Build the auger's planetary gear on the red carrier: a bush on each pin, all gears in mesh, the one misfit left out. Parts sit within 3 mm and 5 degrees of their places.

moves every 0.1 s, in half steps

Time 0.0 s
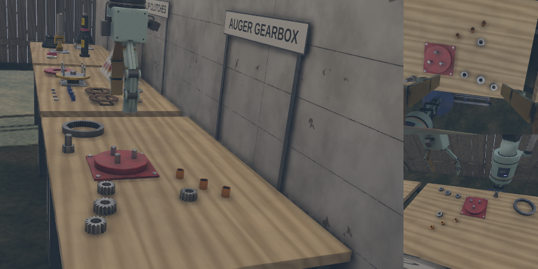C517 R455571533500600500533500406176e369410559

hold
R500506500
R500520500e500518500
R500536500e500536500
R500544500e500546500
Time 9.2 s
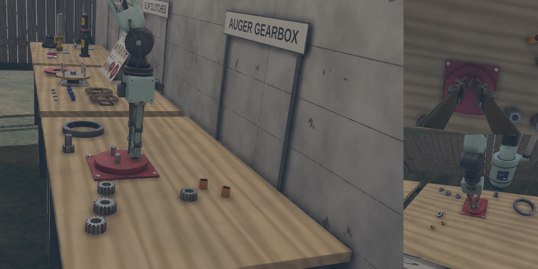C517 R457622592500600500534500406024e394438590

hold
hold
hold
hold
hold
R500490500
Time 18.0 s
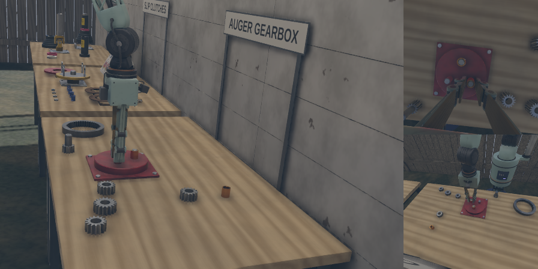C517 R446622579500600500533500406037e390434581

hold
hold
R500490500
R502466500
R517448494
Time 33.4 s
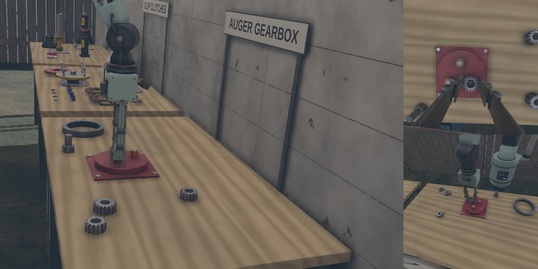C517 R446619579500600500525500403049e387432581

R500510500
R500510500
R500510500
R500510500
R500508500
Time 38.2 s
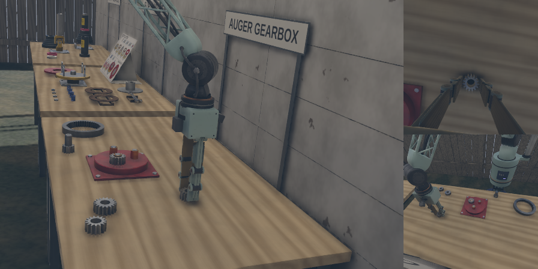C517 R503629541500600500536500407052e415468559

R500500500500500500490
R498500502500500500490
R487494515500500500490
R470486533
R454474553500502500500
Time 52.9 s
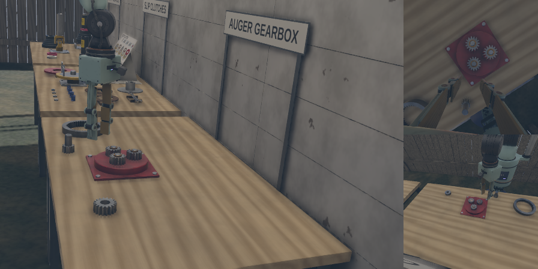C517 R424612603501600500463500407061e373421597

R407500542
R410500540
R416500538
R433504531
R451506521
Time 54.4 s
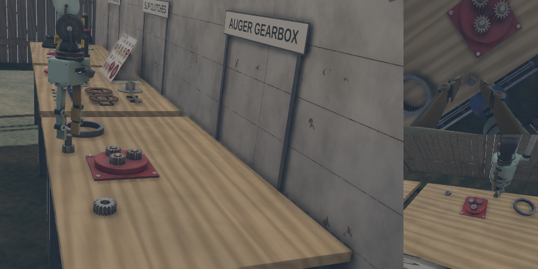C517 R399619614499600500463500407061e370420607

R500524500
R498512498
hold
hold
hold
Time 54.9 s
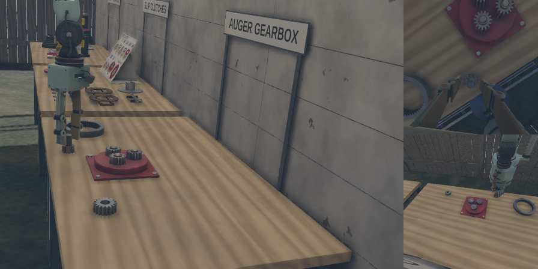C517 R399623614500600500463500407061e374423608

R500500500500500500460
R500500500500500500460
R500500500500500500460
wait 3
R500500500500500500460
R500500500500500500460
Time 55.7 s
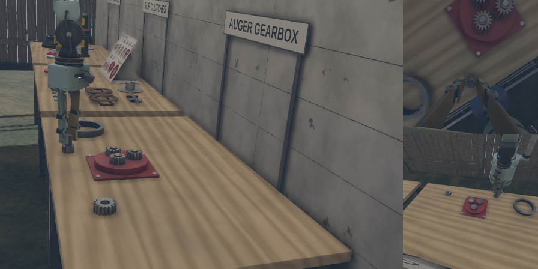C517 R399623614500600500463500407029e374423608

R500500500500500500470
hold
R500498500
R506480499
R515460493
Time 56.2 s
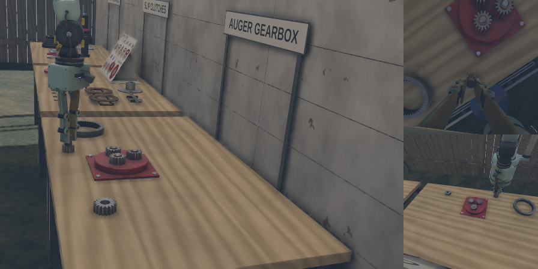C517 R399622614500600500463500407023e372422607

R541450479500504500500
R570452465500506498500
R586456455500506500500
R592460454500506498500
R594462451497508497500
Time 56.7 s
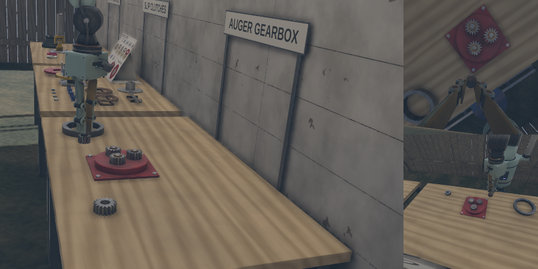C517 R417609605498600501459500409023e368418597

R592464452497508497500
R590464452497508497500
R590466454497508497500
R588480455497508495500
R581500458499506494500
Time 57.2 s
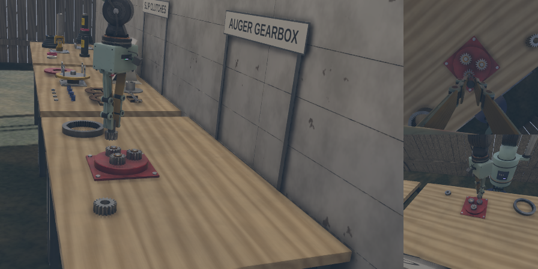C517 R440601593498600501452500412023e373421590

R555520472
R524532489497502497500
R506526499
hold
hold
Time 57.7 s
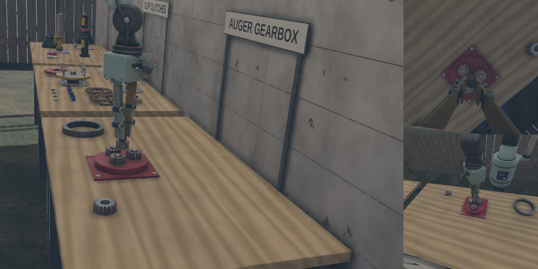C517 R448606589500600500450500413023e379425588

hold
hold
R500502500
R498504500
R498508500
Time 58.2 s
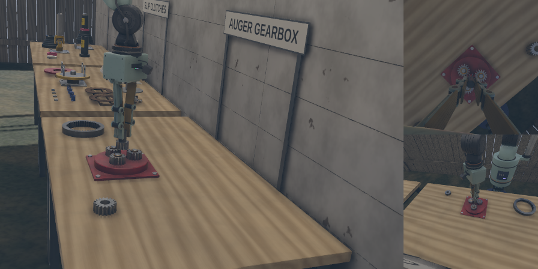C517 R448607589500600500451500413023e380426588

R500508500
R500510500500498500500
R500510500
R500510500
R500510500
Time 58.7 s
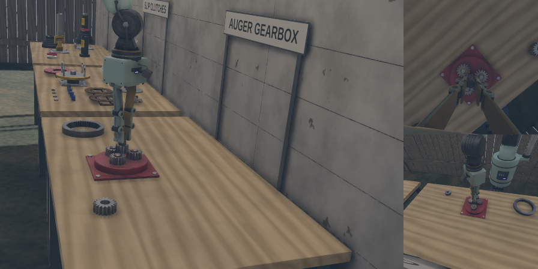C517 R448610589500600500451500413023e382427588

R498510500
R500510500
R500510500
R500510500
R500510500
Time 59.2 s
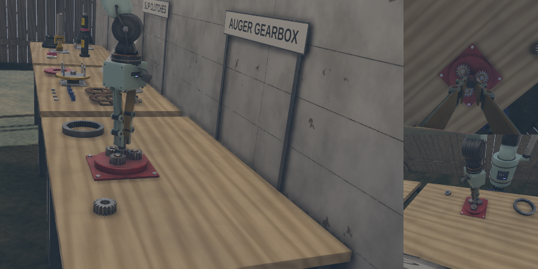C517 R448613589500600500451500413023e384429588

R500508500
R500508500
R500506500
R500504500
R498502500
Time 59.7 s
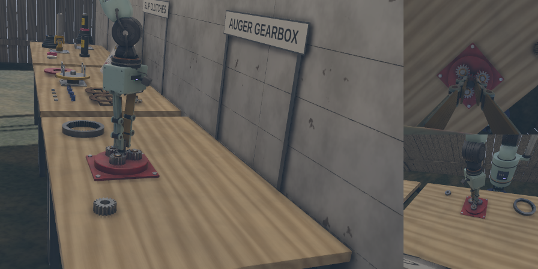C517 R448615589500600500451500413023e386430588

hold
hold
hold
R500498500
hold
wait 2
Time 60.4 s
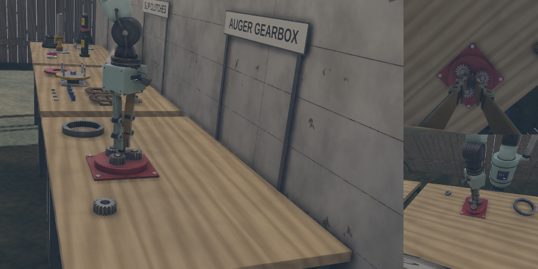C517 R448615589500600500451500413023e386430588

R500500500500500500540
R500502500500500500540
R500502500500500500540
R500502500500500500540
R500500500500500500540
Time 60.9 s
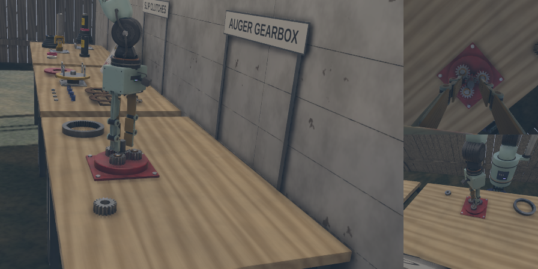C517 R448615589500600500451500413063e386430588

R500500500500500500540
R500500500500500500540
R500500500500500500540
R500500500500500500540
R500500500500500500540
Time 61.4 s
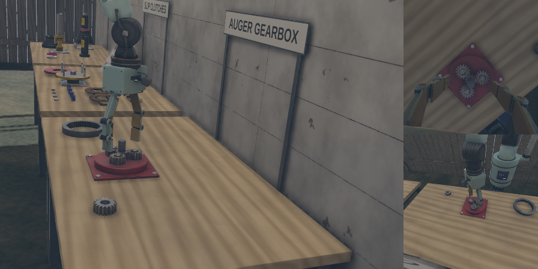C517 R448615589500600500451500413135e386430588

R500500500500500500540
R500500500500500500534
hold
hold
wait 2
R500494500
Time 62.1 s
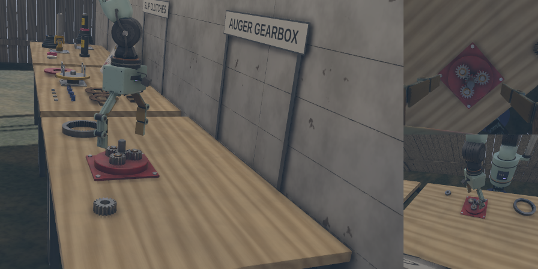C517 R448615589500600500451500413176e386430588

R500470502
R494448511
R474452542
R455476575
R444502594
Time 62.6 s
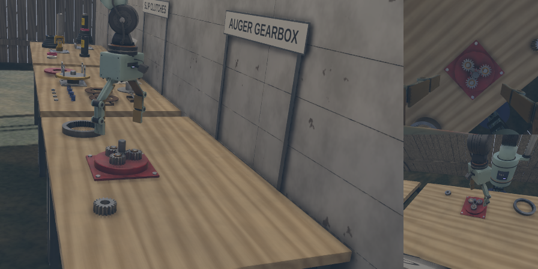C517 R443607597500600500451500413176e377424593

R443518598
R443526598
R443526598
R441524598504498501500
R441526598
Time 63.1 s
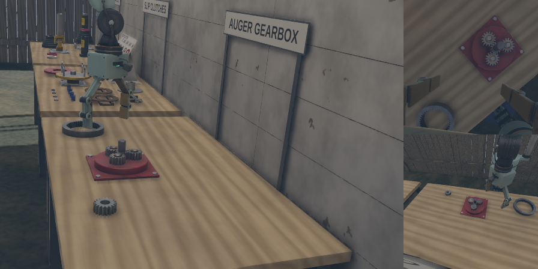C517 R428612623501600498452499413176e373423610

R443526598
R443526598
R443526598503498503500
R441526598
R441526598
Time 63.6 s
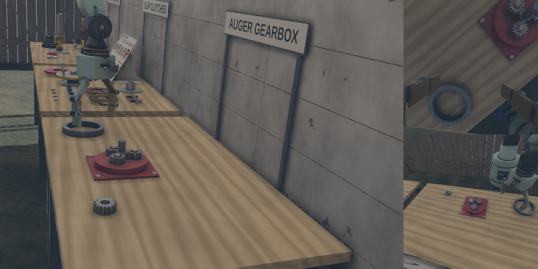C517 R412619649501600498452499412176e370426630

R441526598
R443528596
R449530589
R461530566
R476530542
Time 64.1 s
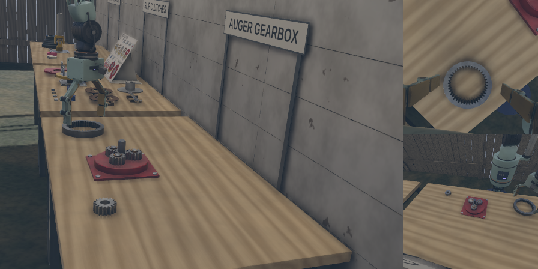C517 R399626672501600498453498412176e365431649

R490518521
hold
R500500500504500501500
hold
hold
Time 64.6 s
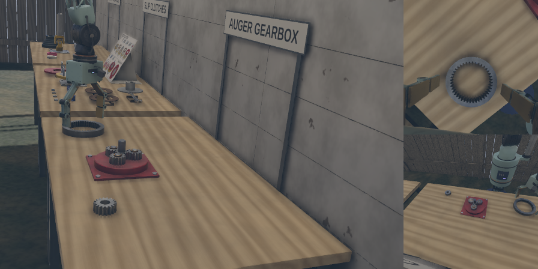C517 R397628674500600500453500412176e366432651

R500514500
R500528498
R500532498
R498524498
hold
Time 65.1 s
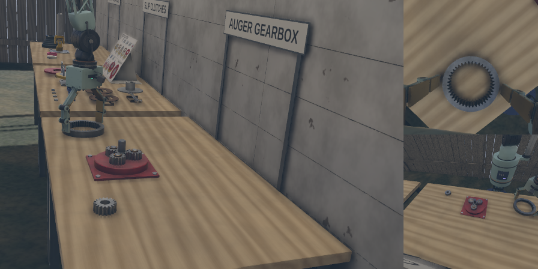C517 R397634674500600500453500412176e370436653

R500504500
hold
hold
R500500500500500500460
R500500500500500500460
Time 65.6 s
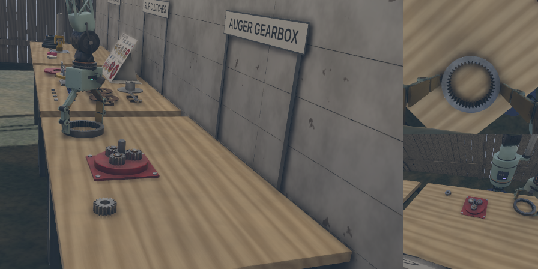C517 R397634674500600500453500412176e370437653

R500500500500500500460
R500500500500500500460
R500500500500500500460
R500500500500500500490
R500498500500500500490
R500490500500500500490
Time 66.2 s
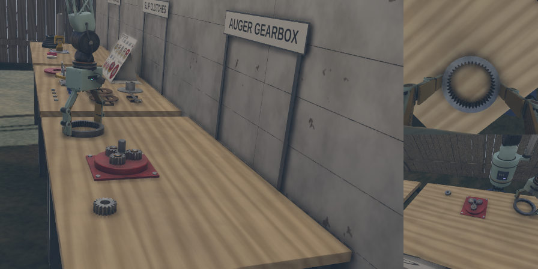C517 R397634674500600500453500412158e370437653

R500480500
R500470500
R502468500
R500470500
R500480500
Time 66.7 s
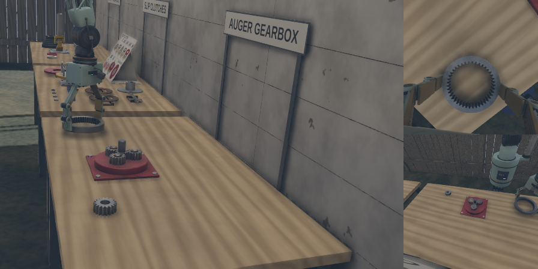C517 R397629674500600500453500412158e367433651

hold
hold
R512484479
R526476458
R541466432
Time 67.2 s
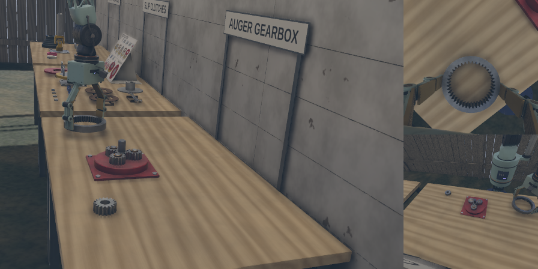C517 R400628670500600500453500412158e368432647

R548464416
R552460407
R556460406498500498500
R556460406
R556460408
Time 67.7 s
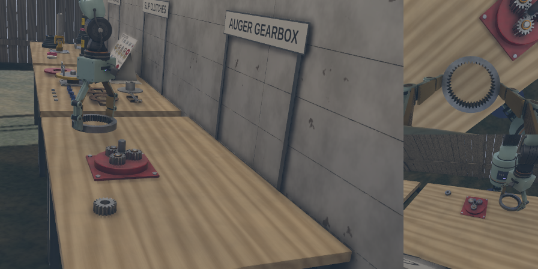C517 R414620646499600502453501412158e372426626

R554458409
R554458407497500497500
R556460406
R556460406
R556460406496500499500
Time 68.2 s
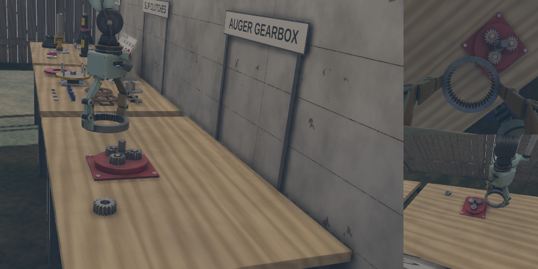C517 R429610619499600502454501411158e374423607

R556460406
R556460408
R554462407497498497500
R556470406
R555490411
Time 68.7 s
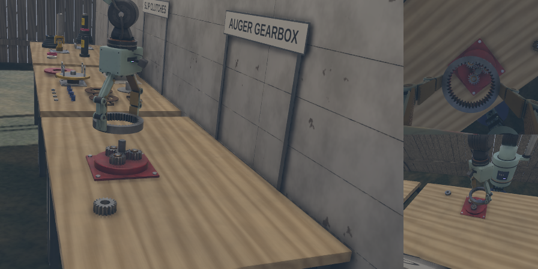C517 R444603595499600502455502411158e375422592

R536532439
R518568470
R505570493
R500546500
R498518502
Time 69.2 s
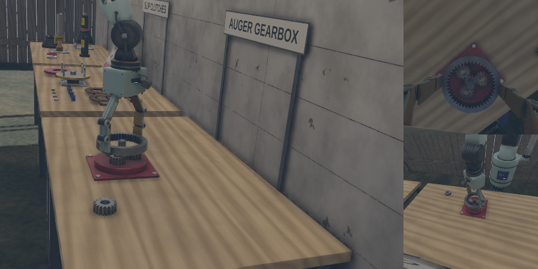C517 R448618589500600501455501411158e387431587

hold
hold
hold
hold
R500496500
R500498502
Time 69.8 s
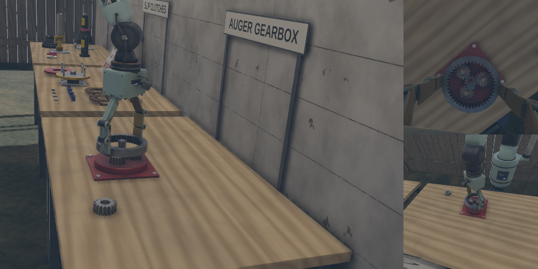C517 R448618589500600501455501411158e388432587

R498500502
R498502500
R500504500
R500504500500498500500
R500502500
